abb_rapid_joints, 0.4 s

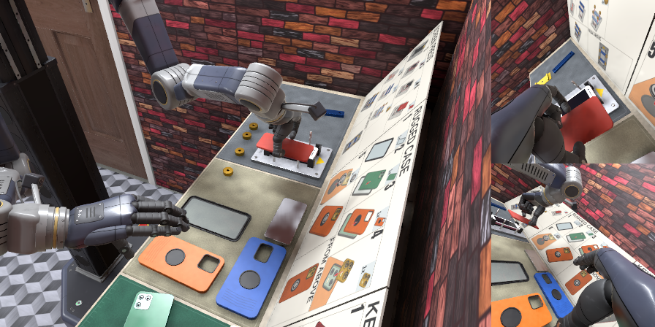R joints 82 4 -46 109 69 -86 -65, 436 -227 143, 40 36 -85, 63 56 53, 96, tips 15 -12 123, 21 106 124, 4 106 125, -13 107 122, -28 104 102. L joints -25 45 3 62 -41 -115 97, 543 129 102, 1 -1 -100, -3 -100 0, 33, tips 15 -14 111, 15 -79 111, 6 -45 63, -10 -43 56, -22 -41 52. Torso joints 609. Base. Camera 755 -508 635, -34 67 -66, 91 42 -3
T_ROB_R: MoveAbsJ [82.5,4.1,-46.3,108.9,69.2,-86.1,-65.2], vmax, fine, tool0;
T_ROB_R: g_MoveTo 96.0;
T_ROB_R: Set_thumb [15.0,-12.0,123.1];
T_ROB_R: Set_index [21.1,105.7,124.2];
T_ROB_R: Set_middle [4.0,106.3,125.3];
T_ROB_R: Set_ring [-12.5,106.7,121.6];
T_ROB_R: Set_little [-28.1,104.4,102.2];
T_ROB_L: MoveAbsJ [-25.3,45.2,3.3,61.9,-40.9,-115.2,96.6], vmax, fine, tool0;
T_ROB_L: g_MoveTo 32.7;
T_ROB_L: Set_thumb [15.4,-14.2,110.6];
T_ROB_L: Set_index [15.4,-78.9,110.9];
T_ROB_L: Set_middle [6.5,-44.8,63.4];
T_ROB_L: Set_ring [-9.9,-43.2,56.5];
T_ROB_L: Set_little [-21.9,-41.3,51.6];
Set_torso [608.9];
Set_base [0.0,0.0,0.0];

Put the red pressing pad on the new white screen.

T_ROB_L: MoveAbsJ [-17.6,37.1,3.7,72.2,-42.0,-110.6,89.7], vmax, fine, tool0;
T_ROB_L: g_MoveTo 17.2;
T_ROB_L: Set_thumb [15.4,-24.2,108.4];
T_ROB_L: Set_index [16.7,-69.0,108.0];
T_ROB_L: Set_middle [6.5,-45.0,63.5];
T_ROB_L: Set_ring [-9.9,-42.9,56.7];
T_ROB_L: Set_little [-21.7,-41.3,51.6];
